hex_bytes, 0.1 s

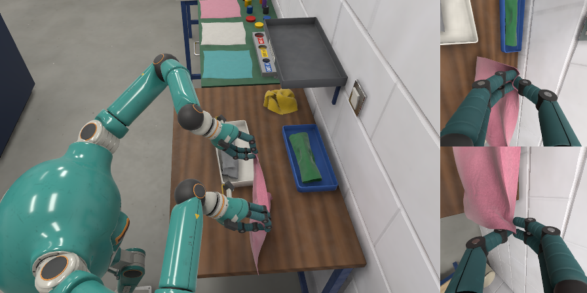R 104 796 454, 75 66 5, 66 -75 5, 0, tips 0 -6 143, 12 7 145, -12 6 145. L 91 794 707, 75 66 4, 65 -76 3, 0, tips 0 6 146, 12 -3 147, -12 -5 147. Base. Camera 1045, -1 74 68, 100 1 0

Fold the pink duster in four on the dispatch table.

8057877DD84780080CFFF80080080080080080080080080080178B7DE8447F380EFFF800800800800800800800800800800800800
